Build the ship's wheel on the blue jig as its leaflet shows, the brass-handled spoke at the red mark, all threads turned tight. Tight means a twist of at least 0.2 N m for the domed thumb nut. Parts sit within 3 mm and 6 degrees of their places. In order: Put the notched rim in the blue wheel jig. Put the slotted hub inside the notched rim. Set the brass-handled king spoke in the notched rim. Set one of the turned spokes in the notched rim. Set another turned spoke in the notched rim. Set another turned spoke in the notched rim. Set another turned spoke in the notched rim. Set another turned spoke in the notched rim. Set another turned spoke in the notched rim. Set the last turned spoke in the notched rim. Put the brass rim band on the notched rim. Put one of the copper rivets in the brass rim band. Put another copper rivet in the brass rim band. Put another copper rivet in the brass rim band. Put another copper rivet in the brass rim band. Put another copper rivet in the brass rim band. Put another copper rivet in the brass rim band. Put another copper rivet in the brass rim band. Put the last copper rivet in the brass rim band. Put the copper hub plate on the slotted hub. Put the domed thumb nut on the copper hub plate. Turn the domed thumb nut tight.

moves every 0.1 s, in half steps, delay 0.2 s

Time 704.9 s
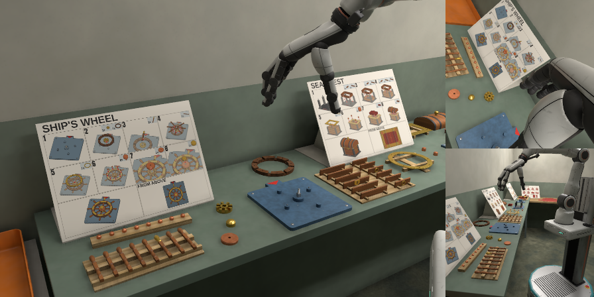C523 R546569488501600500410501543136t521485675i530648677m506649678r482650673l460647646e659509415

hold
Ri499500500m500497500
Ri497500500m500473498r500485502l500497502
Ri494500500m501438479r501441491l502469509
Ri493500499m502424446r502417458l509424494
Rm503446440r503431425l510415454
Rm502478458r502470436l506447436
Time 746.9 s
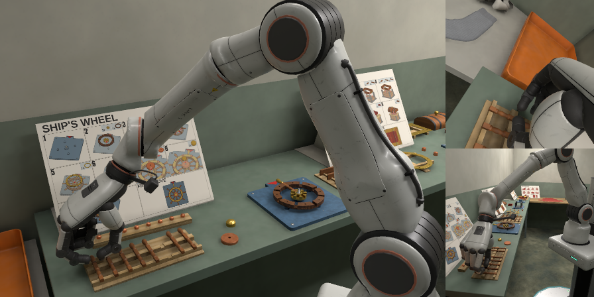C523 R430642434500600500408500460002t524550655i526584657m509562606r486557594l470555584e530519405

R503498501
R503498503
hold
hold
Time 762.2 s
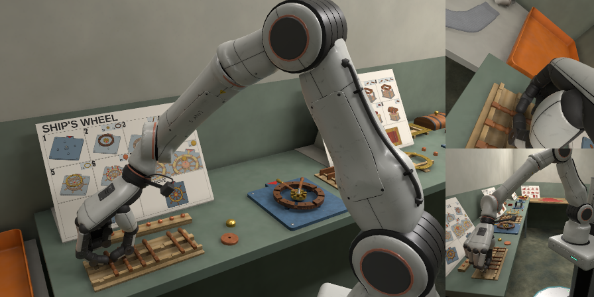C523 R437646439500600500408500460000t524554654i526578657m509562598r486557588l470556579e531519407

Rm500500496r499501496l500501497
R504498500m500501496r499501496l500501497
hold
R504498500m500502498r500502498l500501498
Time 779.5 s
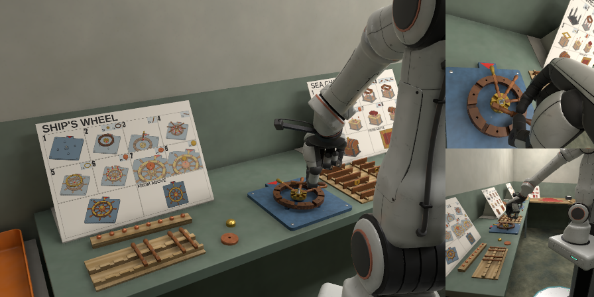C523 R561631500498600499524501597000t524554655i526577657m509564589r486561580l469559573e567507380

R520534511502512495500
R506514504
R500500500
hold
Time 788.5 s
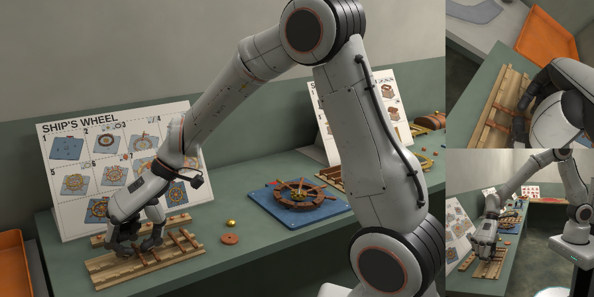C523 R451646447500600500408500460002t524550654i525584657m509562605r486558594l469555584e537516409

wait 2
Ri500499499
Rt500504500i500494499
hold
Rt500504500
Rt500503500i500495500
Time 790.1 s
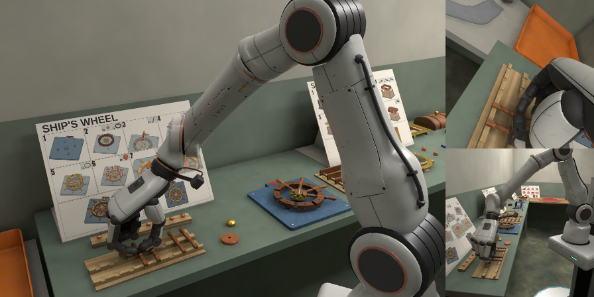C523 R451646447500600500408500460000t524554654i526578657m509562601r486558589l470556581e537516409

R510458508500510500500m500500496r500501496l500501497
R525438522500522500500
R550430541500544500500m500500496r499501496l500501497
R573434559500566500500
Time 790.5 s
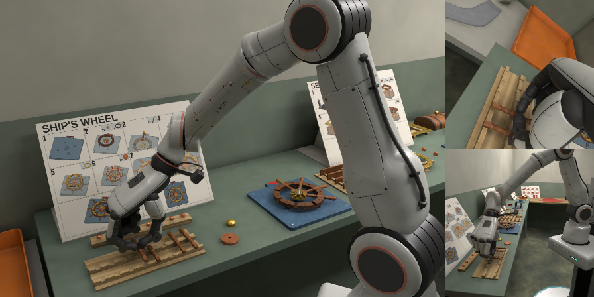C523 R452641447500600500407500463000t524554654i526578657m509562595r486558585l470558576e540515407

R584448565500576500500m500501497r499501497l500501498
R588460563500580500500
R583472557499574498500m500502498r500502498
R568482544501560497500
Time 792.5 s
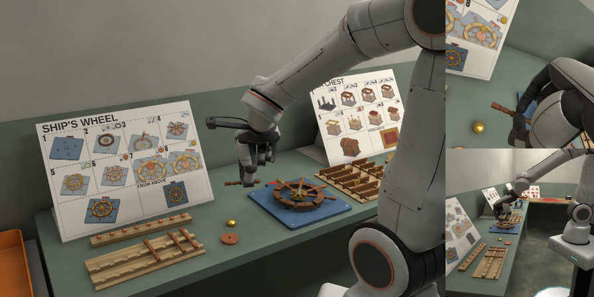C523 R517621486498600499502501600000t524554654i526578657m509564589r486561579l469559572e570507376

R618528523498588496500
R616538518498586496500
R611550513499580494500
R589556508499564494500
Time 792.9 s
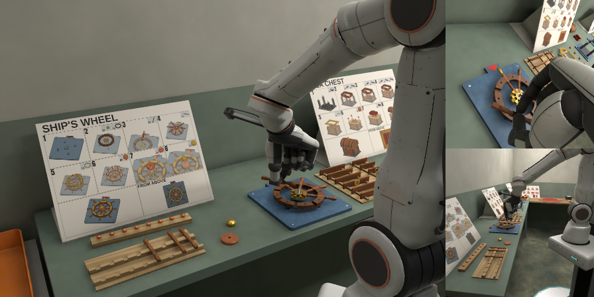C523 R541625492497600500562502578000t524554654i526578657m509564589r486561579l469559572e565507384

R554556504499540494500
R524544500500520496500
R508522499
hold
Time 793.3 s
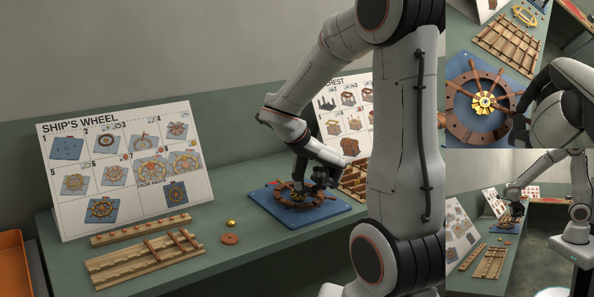C523 R560636495498600500591501541000t524554654i526578657m509564589r486561579l469559572e560509399

R501498497499500498500
hold
hold
hold
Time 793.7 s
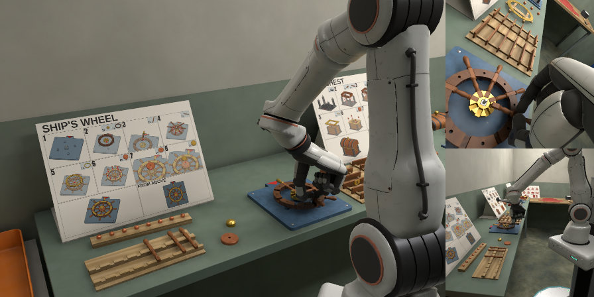C523 R561639495500600500592500538000t524554654i526578657m509564589r486561579l469559572e559509401

hold
R497500499
hold
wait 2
R499502498
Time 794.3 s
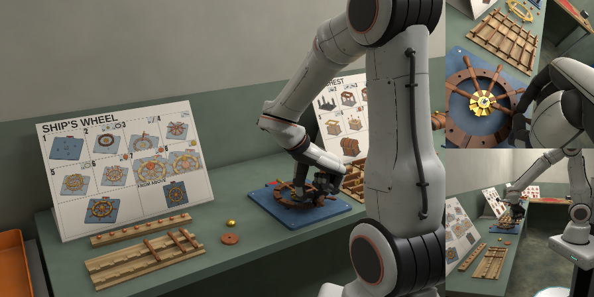C523 R561639495500600500592500538000t524554654i526578657m509564589r486561579l469559572e559509401

R499504498500502500500
R502504499
R503504501
R502504499
R502504499
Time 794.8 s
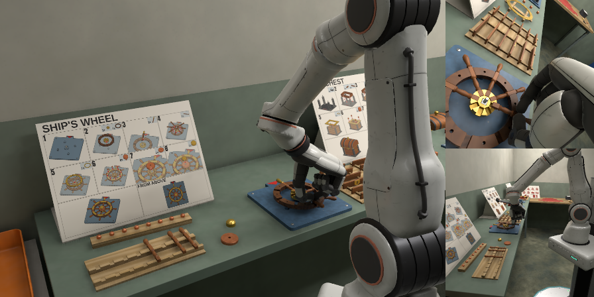C523 R561640495500600500593500537000t524554654i526578657m509564589r486561579l469559572e559510402

R503504501
R503504501
hold
R499502498
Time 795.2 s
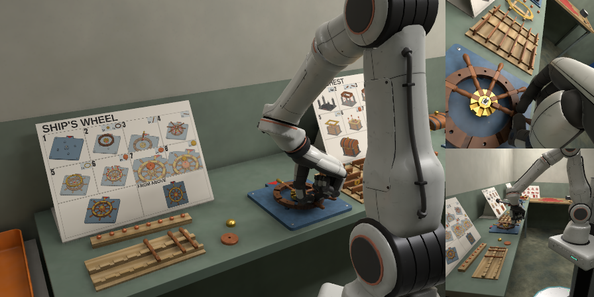C523 R562642495500600500593500537000t524554654i526578657m509564589r486561579l469559572e559510403

R499502498
hold
R500500500
hold
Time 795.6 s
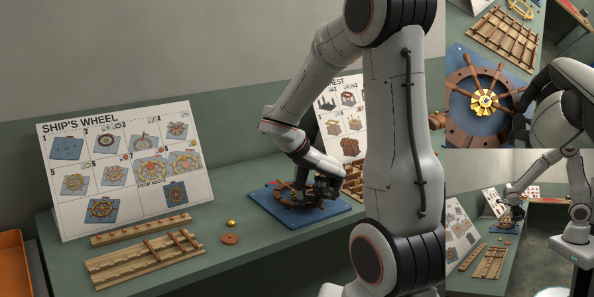C523 R562642495500600500593500537000t524554654i526578657m509564589r486561579l469559572e559510404

Rt501505498i501496498
Rt500502499i500499499
Rt500499500i500501500
Rt500498500i500502500
Rt500497500i500502500
Rt500497500i499505500m500498505r500499502l501498503
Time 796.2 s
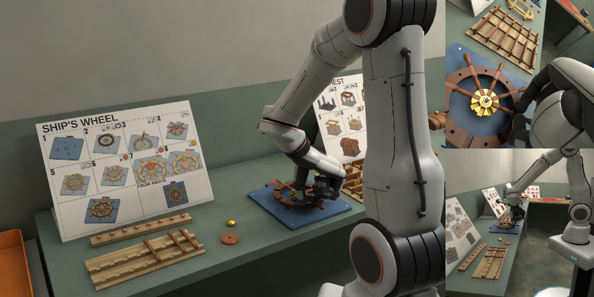C523 R562642495500600500593500537000t524554654i526578656m509564589r486561579l469559572e559510404

Ri499504500
Rm500499508r500499505l501497504
Rm500500505r500500504l501498503
Rr500499503l500499502
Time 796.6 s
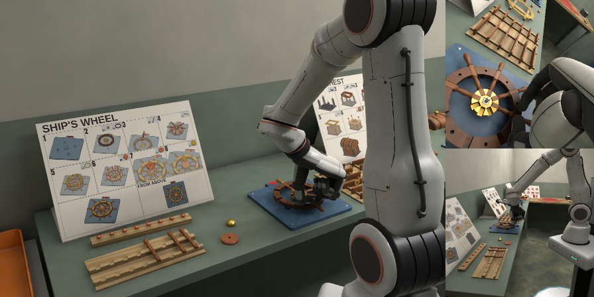C523 R562642495500600500593500537001t524551654i526583656m509562593r486559582l470557575e559510404

Rr500499503l500500502
hold
Rl501501501
R499496498
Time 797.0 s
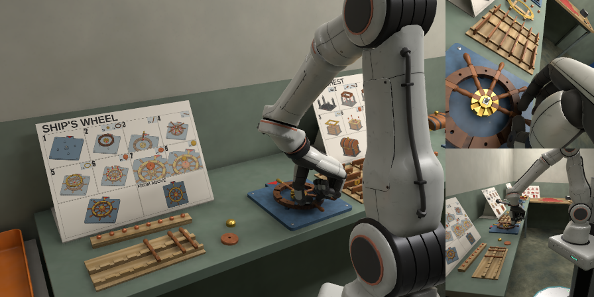C523 R562642495500600500593500537001t524550654i526583656m509562598r486558586l469556578e559510404

R499480498
R495462498500496500500m500500503r500499502l500500502
R472444497500480500500m500499505r500500503
R446436496500460500500m499499505r500500503l500500502
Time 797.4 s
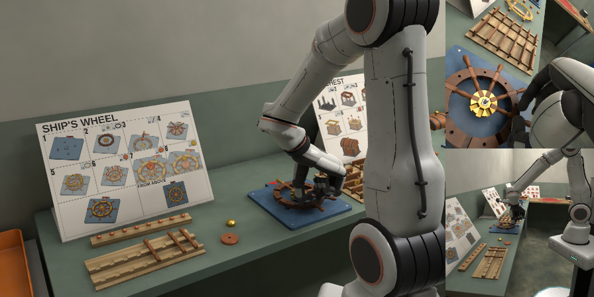C523 R562641495500600500593500537001t524550654i526583657m509562598r486558587l470557579e559510403

R418442493500438500500m499500503r500500503l500500502
R398452489500420500500m500500503r499500503l500500502
R390464484500414500500l500500502
R390472480501412502500r500499502
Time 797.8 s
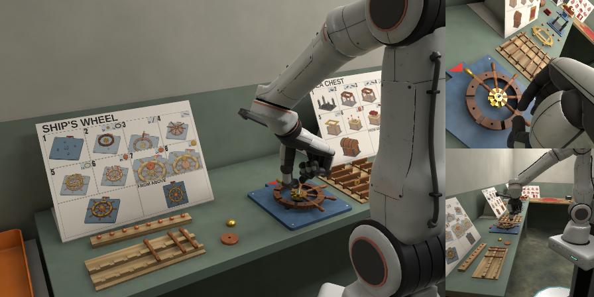C523 R551628494500600500578500563001t524550654i526584657m509561603r486558591l469556582e562507390

R391482477499412503500l501499501
R398486474499416503500l501499501
R415490477500428504500
R433494478500444504500
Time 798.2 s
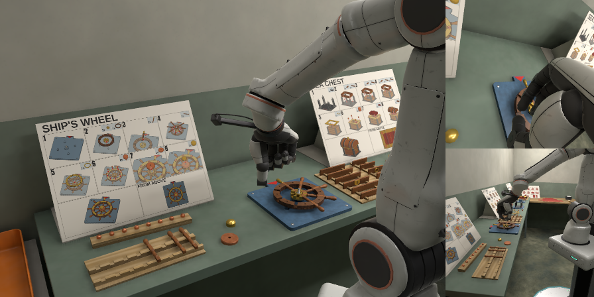C523 R524622489502600500515500599001t524550654i526584657m509561605r486557594l469556584e568507379

R442498478498450505500
R447500480498454505500
R452500482500458504500
R456502480499460503500
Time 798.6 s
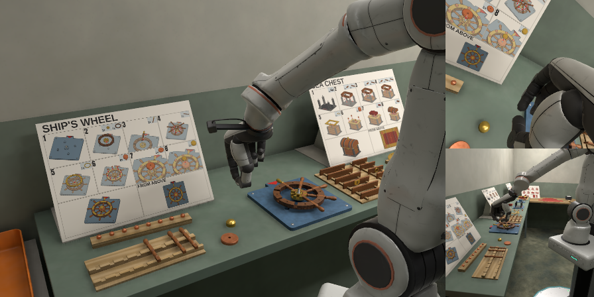C523 R509621484502600500471501596001t524550654i526584657m509561605r486557594l470555584e569507376

R456502480499460503500
R454502481499462503500
R455502479497462503500
R453504475497460503500
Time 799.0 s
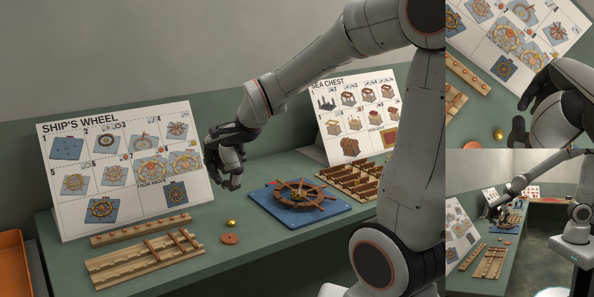C523 R499621480502600501443501582001t524550654i526584657m509561605r486557594l470555584e569507377

R453506475499460503500
R453506475499458503500
R448508469497450503500
R441512463497444503500
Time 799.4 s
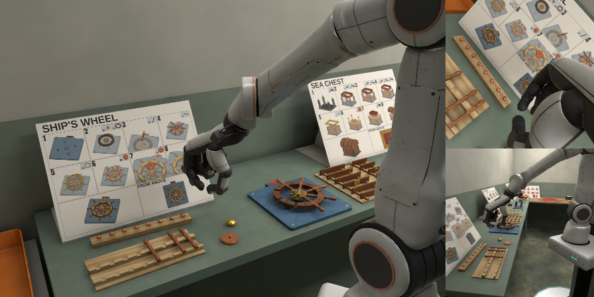C523 R489622475502600501421501561001t524550654i526584657m509561605r486557594l470555584e566507381

R435516459497442503500
R425524446497430503500
R418534436496420502500
R420550435496422502500
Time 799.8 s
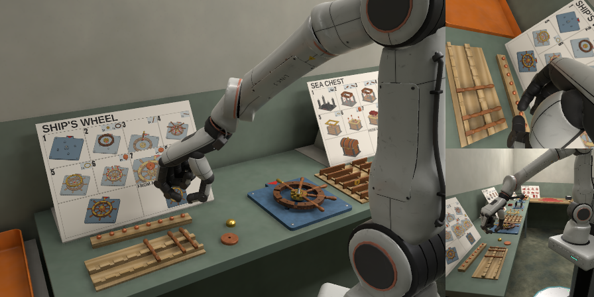C523 R475625466501600501402501521001t524550654i526584657m509561605r486557594l470555584e561507389

R431562441497432503500
R457562458497454503500
R478552477496476502500
R494530492497492503500
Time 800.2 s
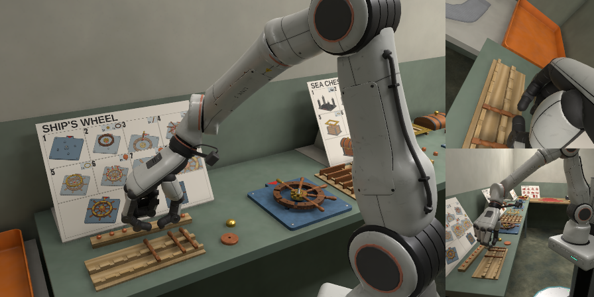C523 R461634454501600501404502471001t524550654i526584657m509561605r486557594l470555584e547512403

hold
hold
hold
hold
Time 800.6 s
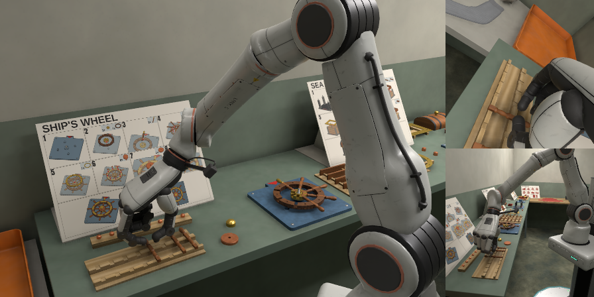C523 R457642451500600500408500460001t524550654i526584657m509561605r486557594l470555584e542515408

hold
hold
R504498498
hold
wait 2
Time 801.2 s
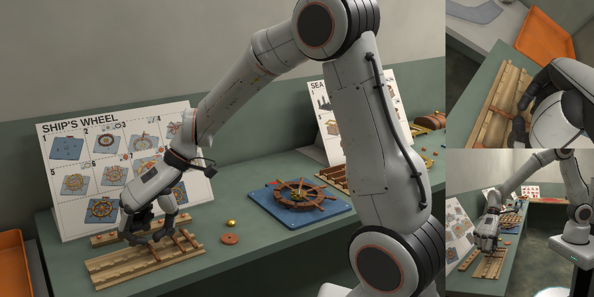C523 R458642451500600500408500461001t524550654i526584657m509561605r486557594l470555584e542515408

R500500500
R500506500
R502510499
R502510499
R502508499
R502508499
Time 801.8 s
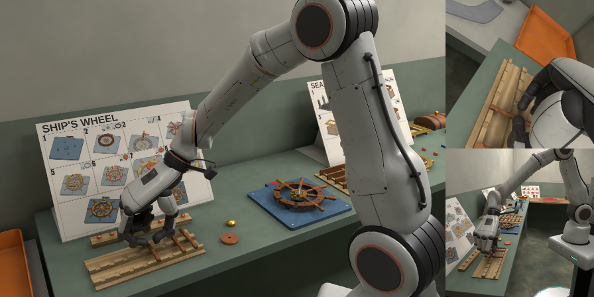C523 R458643451500600500408500461001t524550654i526584657m509561605r486557594l470555584e541515408

R502508499
R502506499
hold
hold
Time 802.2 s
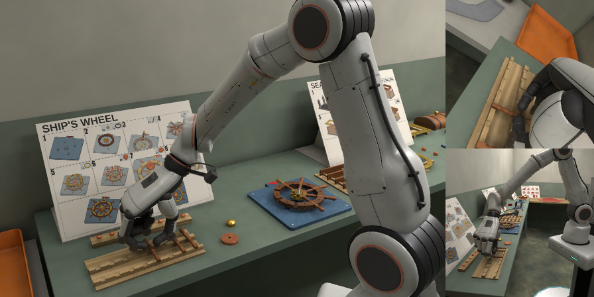C523 R458645451500600500408500461001t524550654i526584657m509561605r486557594l470555584e540516409

hold
Rt500504500i500496500
Ri500495500
Rt500504500i501495500
Rt500503500i501495500
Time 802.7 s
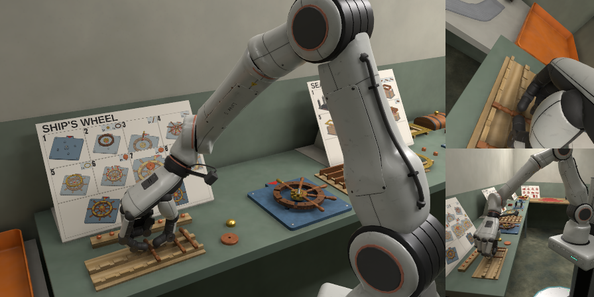C523 R458646451500600500408500461000t524552654i526582657m509561605r486557594l470555584e540516409

Rt500503500i501495500
Rt500499500i500499499
Rt500502498i500498497m499501499r500501498l500500499
Rt501504497i501496497m500500496r500500496l501501496
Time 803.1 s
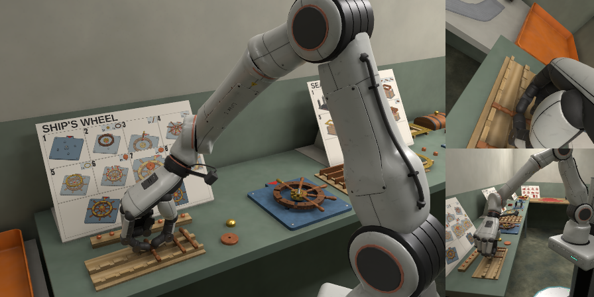C523 R458646451500600500408500461000t524555655i526578658m509561605r486557594l470555584e540516409

Rt501506497i501495498m500500495r500500496
Rm500500495r500500496l501501496
Rm500500495r500500496l501501497
Ri501494497m500500496r500500496l501501497
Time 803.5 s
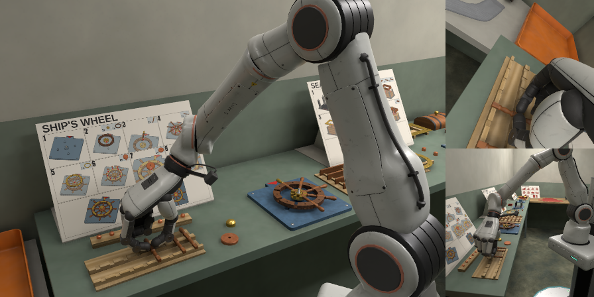C523 R458646451500600500408500461000t524554654i527578657m509562601r486557590l470556581e540516409

Rm500500496r500501496l500501497
R502494499m500500496r500501496l500501497
R503482501t501506497m500500496r499501496l500501497
R507464506500506500500m500500496r499501496l500501497
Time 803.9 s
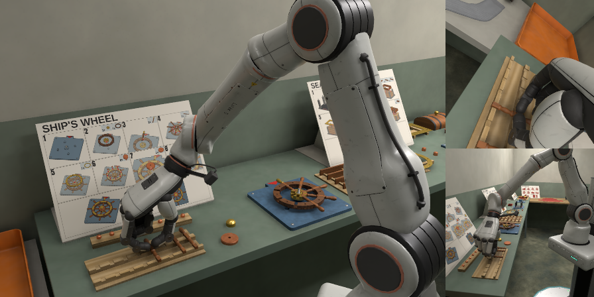C523 R458646451500600500408500461000t524554654i527578657m509562596r486557586l470557577e540516409

R516444517499522498500
R531432530499544498500m500502498r500502498l500501498
R547434545500568500500
R555448549500578500500
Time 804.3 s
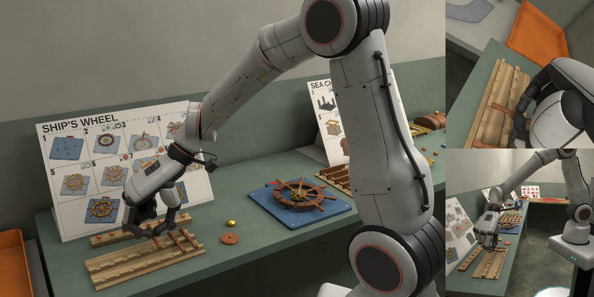C523 R460636454500600500404500472000t524554654i527578657m509562590r486558581l469559573e544513406

R551464545500572500500m500501499r499502499
R546476538502564499500
R539484533504556498500
R533488524503546497500
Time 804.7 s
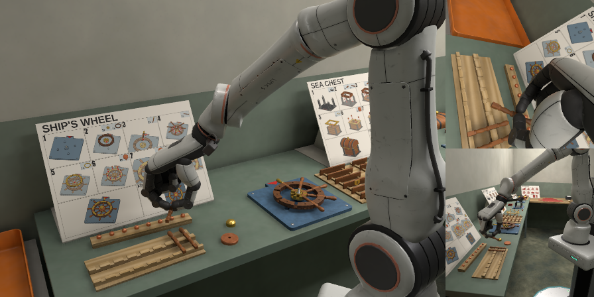C523 R469627463499600499402500521000t524554654i527578657m509564589r486560580l469560572e557508393

R528492518501538497500
R526494519502536499500
R526494519504534498500
R526494519501534497500
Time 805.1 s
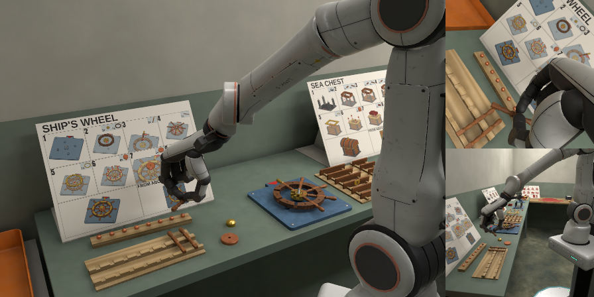C523 R477624469499600499417500555000t524554654i527578657m509564589r485561579l469560572e563507386

R525494517501534497500
R527496516501532497500
R526496514501532497500
R527496516501534497500
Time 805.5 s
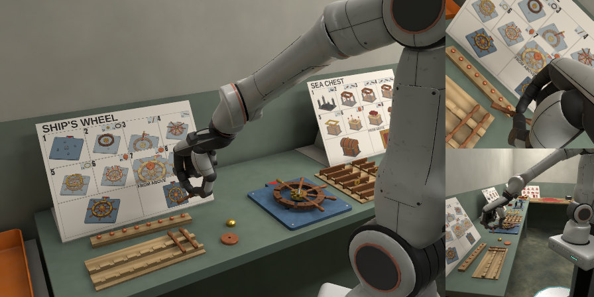C523 R483622474499600499437500577000t524554654i527578657m509564589r485561579l469560572e565507382

R528496518501536497500
R532498518501540497500
R535498519501546497500
R539496522501550497500
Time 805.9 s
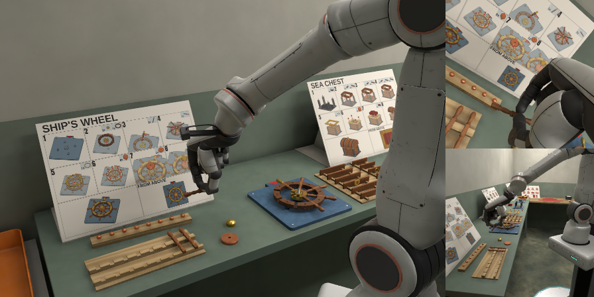C523 R489621477499600499460500592000t524554654i527578657m509564589r485561579l469560572e567507381

R549496526500560496500
R563500528500576496500
R571502529500586496500
R572504529500588496500
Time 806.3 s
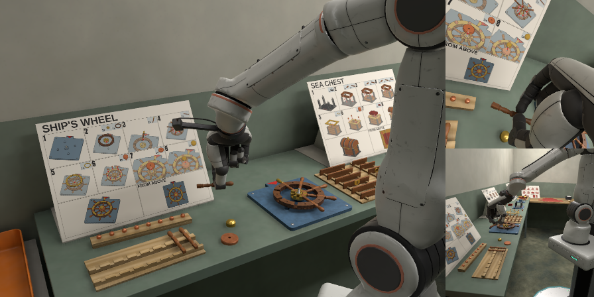C523 R499621483499600499502501600000t524554654i527578657m509564589r485561579l469560572e566507382

R576508527500590496500
R576510522498590496500
R579514519498588496500
R580518516498588495500
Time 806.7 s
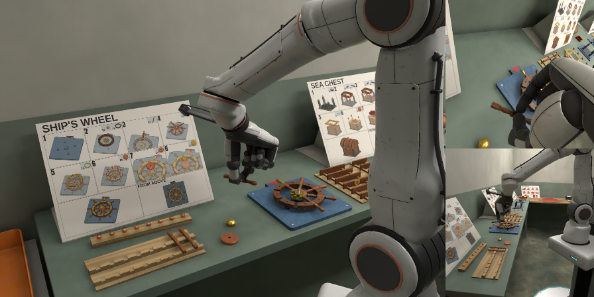C523 R515621489498600500564501577000t524554654i527578657m509564589r485561579l469560572e559507389

R581522514498590495500
R580526512498588496500
R582538507497586497500
R580550503497582499500
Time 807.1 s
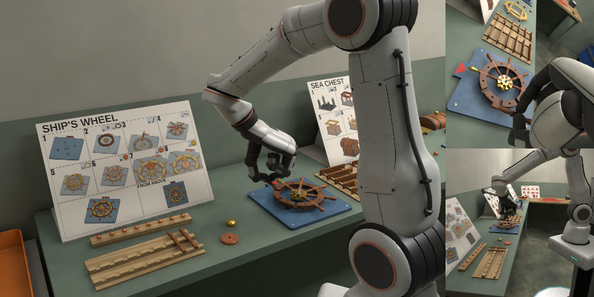C523 R532625493499600501598501519000t524554654i527578657m509564589r485561579l469560572e552511402

R560556501499564498500
R538554500499538498500
R517534499499516498500
hold
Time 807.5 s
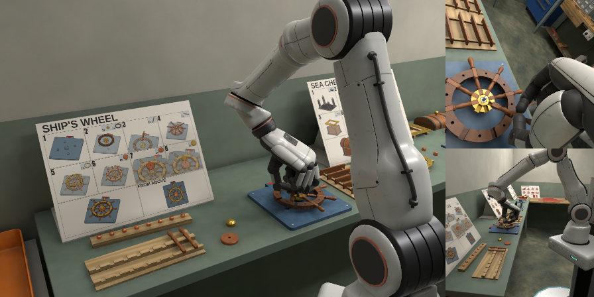C523 R547634494499600500595501468000t524554654i527578657m509564589r485561579l469560572e550517418

hold
R499498498
hold
hold
